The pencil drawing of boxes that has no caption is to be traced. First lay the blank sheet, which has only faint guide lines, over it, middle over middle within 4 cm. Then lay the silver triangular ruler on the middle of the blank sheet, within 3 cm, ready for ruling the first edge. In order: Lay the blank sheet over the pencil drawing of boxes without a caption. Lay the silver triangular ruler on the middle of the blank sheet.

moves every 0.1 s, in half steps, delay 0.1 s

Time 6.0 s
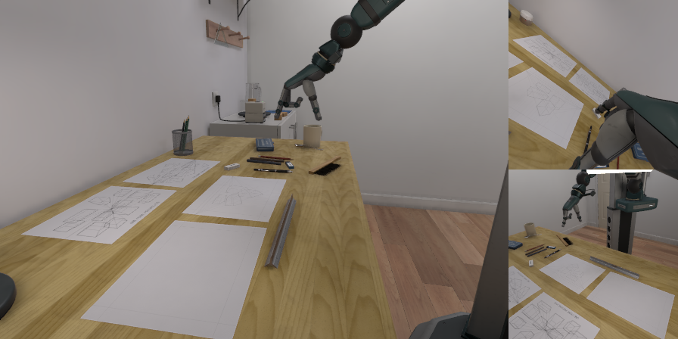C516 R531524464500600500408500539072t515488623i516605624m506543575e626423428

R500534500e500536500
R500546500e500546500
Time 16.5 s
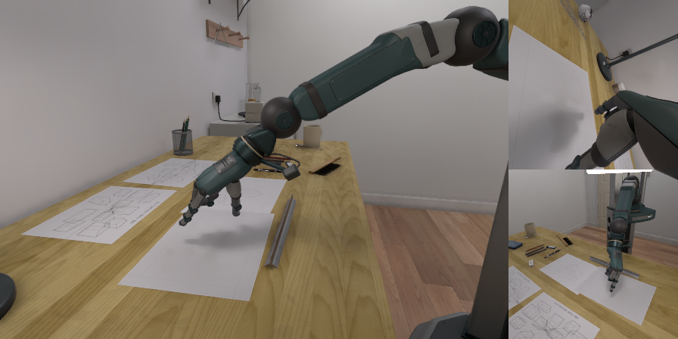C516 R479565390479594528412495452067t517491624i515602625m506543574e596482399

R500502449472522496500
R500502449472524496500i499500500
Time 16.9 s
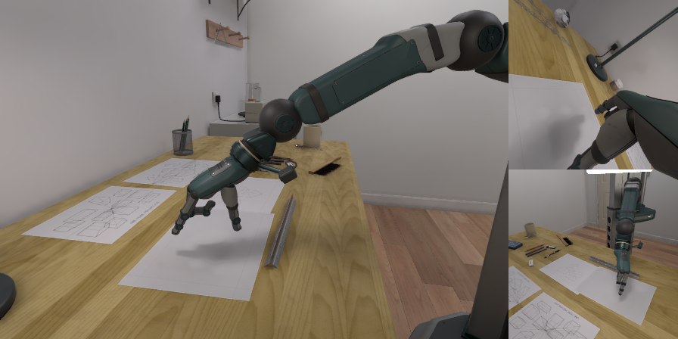C516 R479565378485598511405489470069t516490624i515604624m506543574e595484396

R500504449473522494500
R500504449473522494500t499501500
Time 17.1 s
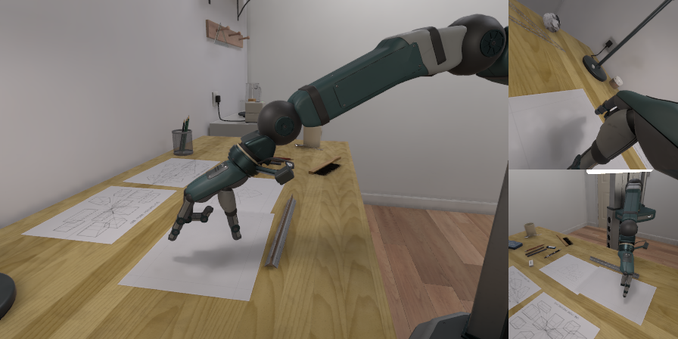C516 R479566372488599502403489479068t516490624i515603625m506543574e595486394

R500504449473522494500
R500506451473524494500t500501500
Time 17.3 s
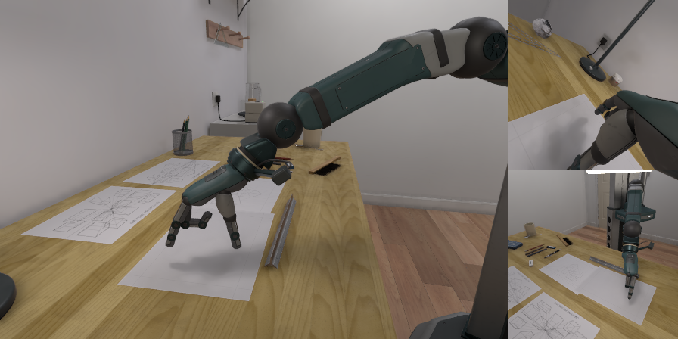C516 R479566367490599493401489489068t515490624i515603624m506543574e595488392

R500504449473524494500i500499500
R500504449475522493500
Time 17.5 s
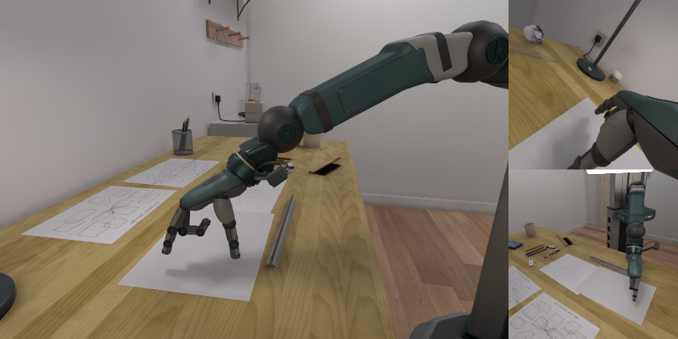C516 R479567361491598484400491499067t515491624i515603624m506543574e595490390

R499504455477520493500
R500504461480518496500
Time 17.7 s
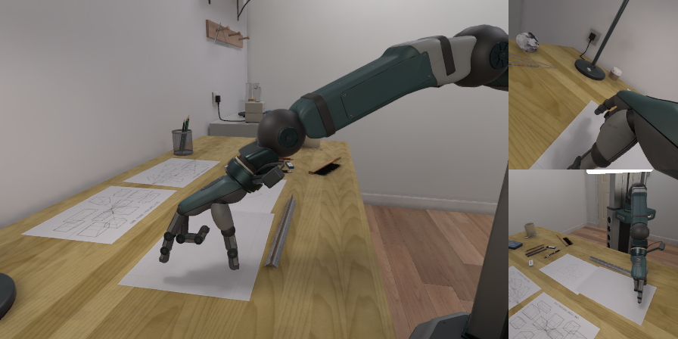C516 R479567355492596475401494508066t515491624i515602624m506543574e595492388

R500504471484512497500
R500502480490508498500
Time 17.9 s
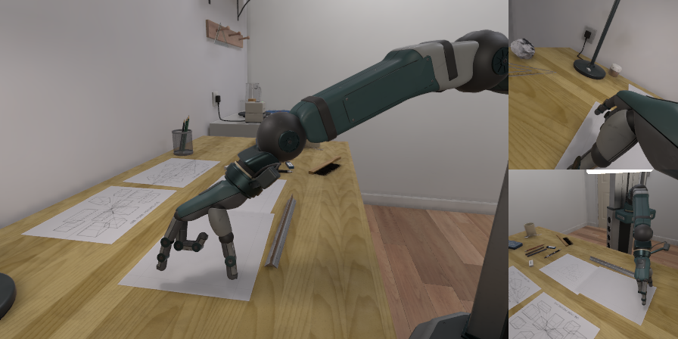C516 R479568351492594468401497515066t515491624i515602624m506543574e594493386

R500500490494504499500
R501500496
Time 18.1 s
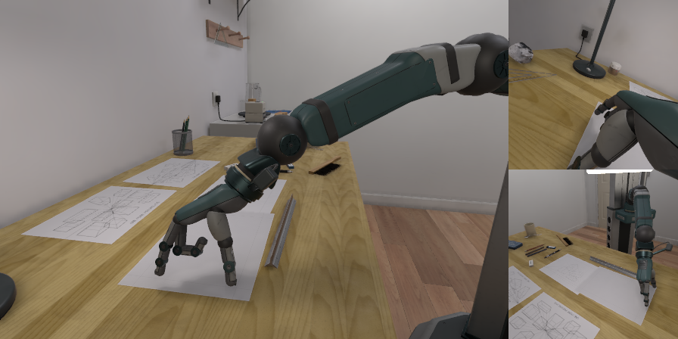C516 R479568348492593465402498519066t515491624i515602624m506543574e594494386

hold
R500500500500500500500
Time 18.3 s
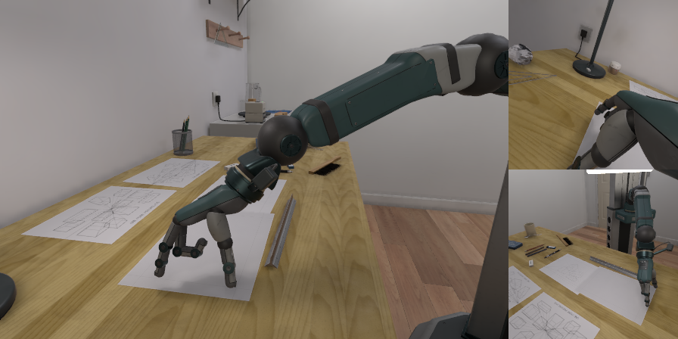C516 R479568348492593464402499520066t515491624i515602624m506543574e594494385

hold
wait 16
R500508502502498498500
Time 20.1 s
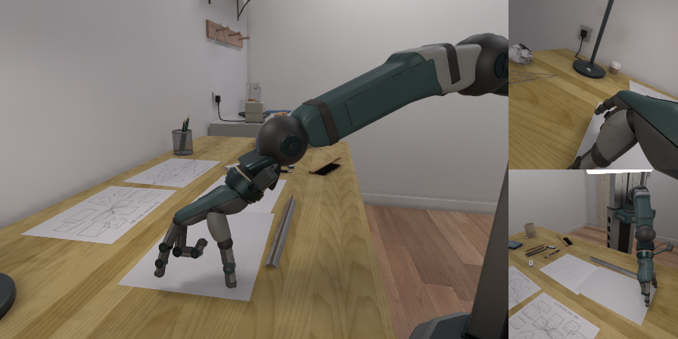C516 R479568348491593464402499520066t515491624i515602624m506543574e594494385

R501518504
R499524504
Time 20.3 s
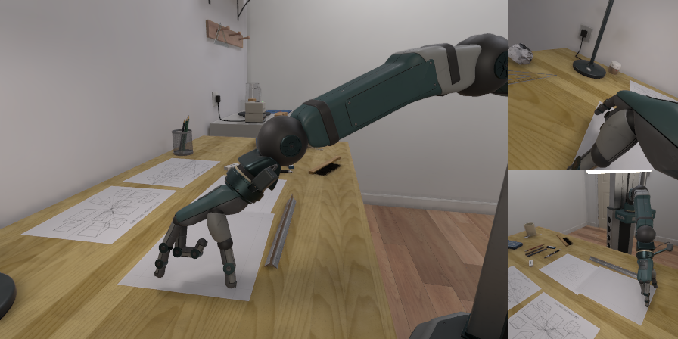C516 R479568348492593464402499519066t515491624i515602624m506543574e594495385

R500524502502498500500
R500520500
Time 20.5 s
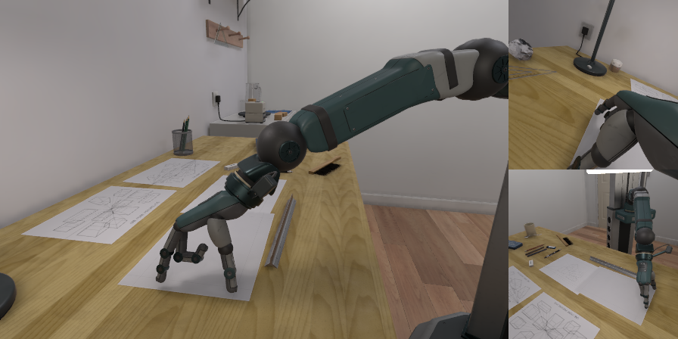C516 R479571348493593465402499519066t515491624i515602624m506543574e594497386

R502518502500500500500
R503516513i500500501
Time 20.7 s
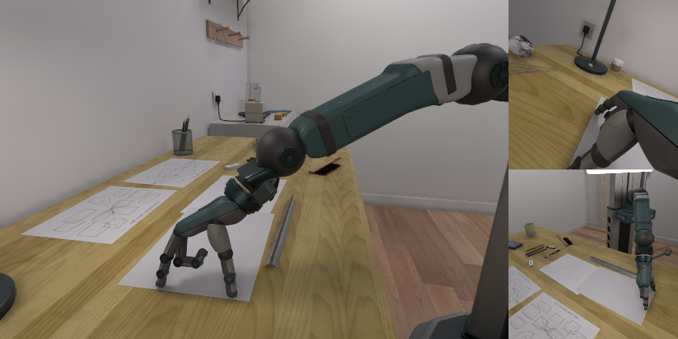C516 R479573348492594465402499518067t516491624i515602624m506543574e594498386

R505516527502502498500t499500500i500501500
R505514546504502499500t496500500
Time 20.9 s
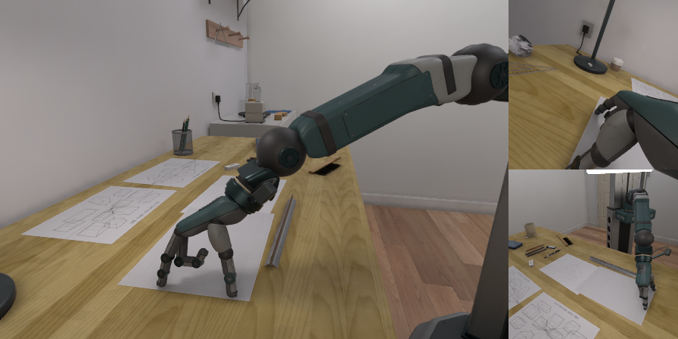C516 R480573349493594465402499519067t518491624i515602624m506543574e594498386

R507514565506502499500t494500500
R510514571508502500500t493500500i498500500
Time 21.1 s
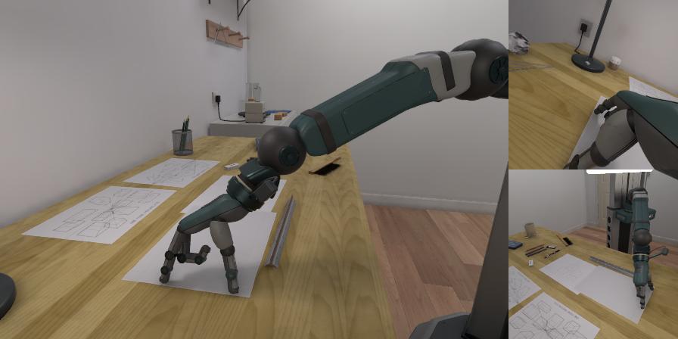C516 R480573353493594467402499519067t520491624i517603625m506543574e594496387

R511514574509502498500t492500499
R509514575509502498500t491500499i497502499
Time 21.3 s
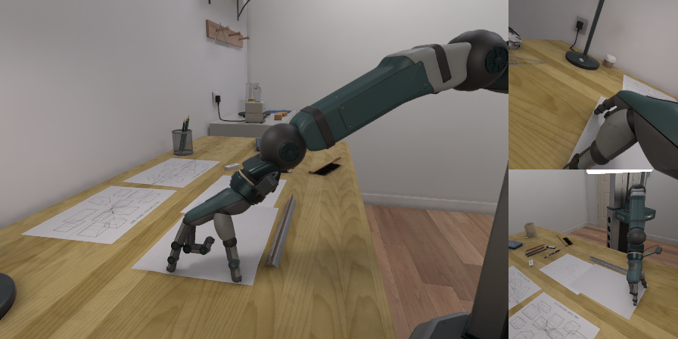C516 R481573360492595469402499520067t520490624i516602625m506543574e594492390

R509514575507502497500t491500499
R509516575507502497500t494500499
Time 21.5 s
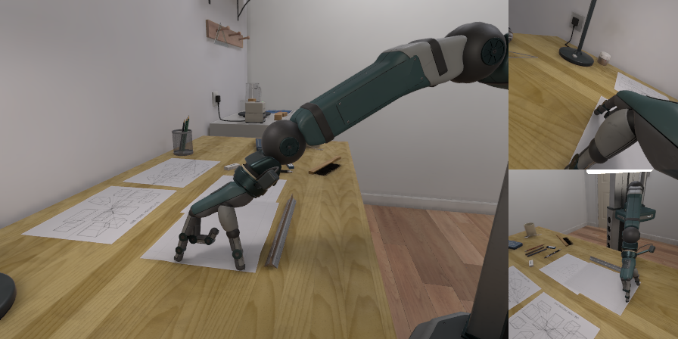C516 R482573368492595471402499521068t518490624i516602625m506543574e594489393

R508516577509502498500t493500499i499503499
R511516576509502498500t492501499
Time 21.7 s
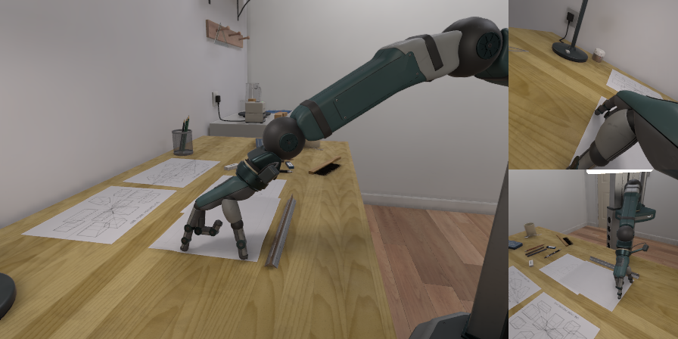C516 R483573375493596473402499522069t517489623i515602625m506543574e594487396

R511514576507502497500t491501499i499503498
R511514576507502497500
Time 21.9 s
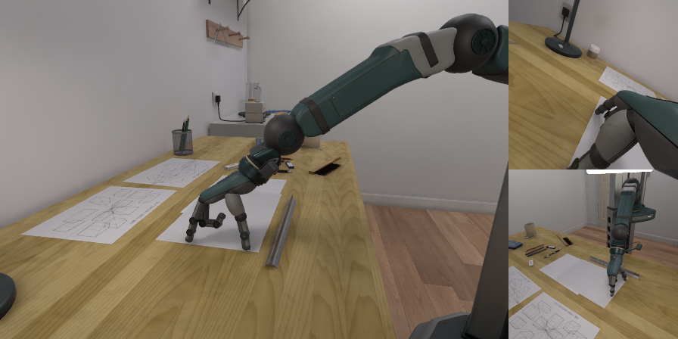C516 R483573381493597475403499523070t517488623i515603624m506543574e595485399

R509514575508502500500t492503499i500501499
R509514573508502500500t493505500i500499501
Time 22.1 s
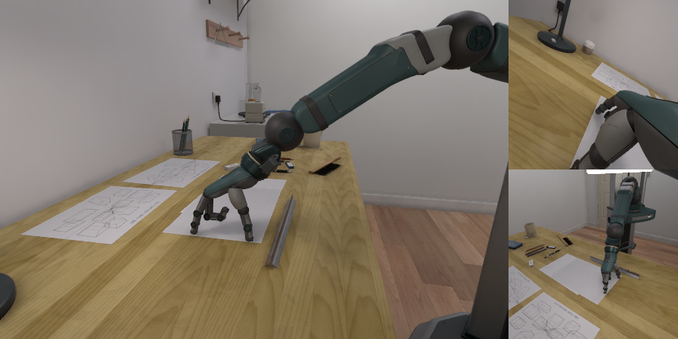C516 R485573390494597478403500524071t515488622i514605623m506543574e595483402

R510514569506502499500t493507501i500496502
R509514557506502499500t496507501i500494502
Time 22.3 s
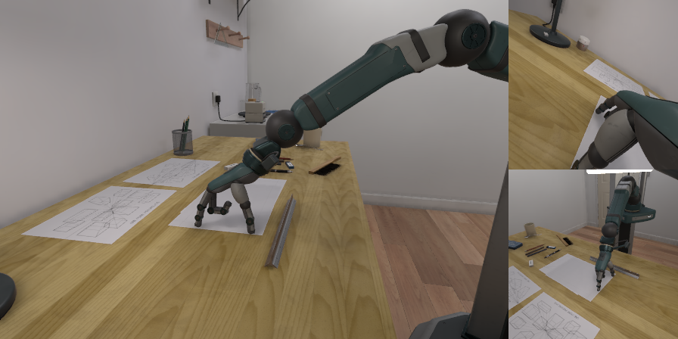C516 R485573398495598480403500525071t514488622i515605623m506543574e595482406

R506512540i500493502
R503506523t496505501i500493502
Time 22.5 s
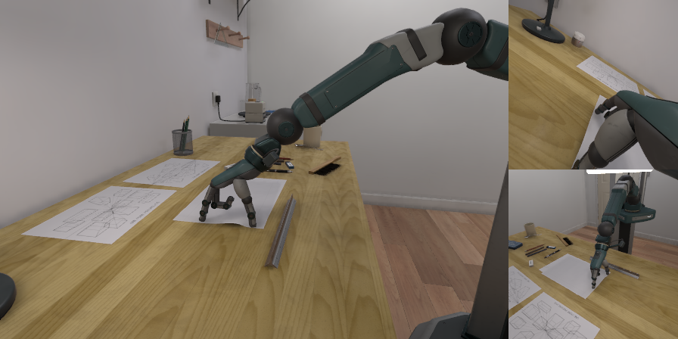C516 R486573404495598482403499526069t513489622i515603624m506543574e596481408

R502498511t497504500i499493501
R501482504
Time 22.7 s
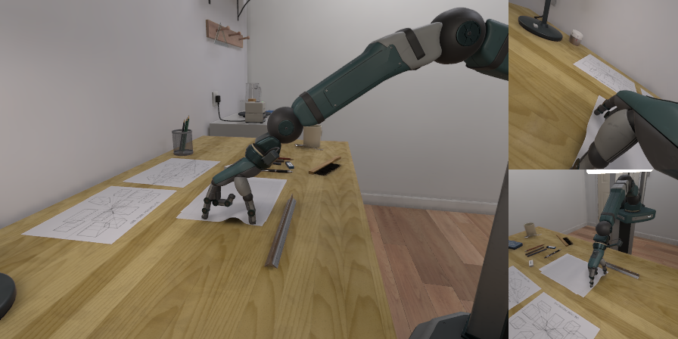C516 R486573406495598483403499526065t512492623i516601625m506543574e596481409

R502468502t501501500i500496501
R502468500t504497501i500505500
